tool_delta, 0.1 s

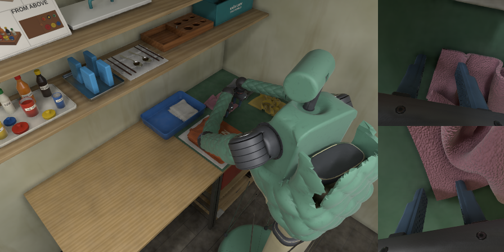R 380 1417 1669, -4 100 4, -71 -6 70, 39. L 269 1416 1550, -3 100 5, -68 -5 73, 40. Base. Camera 1440, 0 71 71, 100 0 0

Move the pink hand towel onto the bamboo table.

R502501500 L501499503501500500499 B500500500
